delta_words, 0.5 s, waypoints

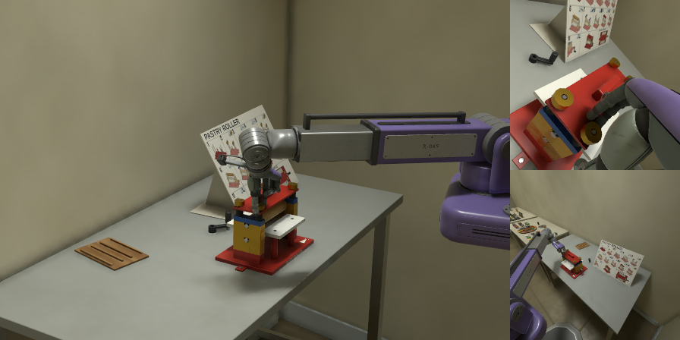R 20 760 1942, 0 100 1, 25 -1 97, 49, tips 11 9 122, 24 73 123, 7 73 123, -8 32 78, -18 32 69. Base. Camera 1800, 0 32 95, 100 -1 0

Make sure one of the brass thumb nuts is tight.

R away 1 tipaway 0 close 12t504513500i500500500m500500500r500499499l500501501 B500500500
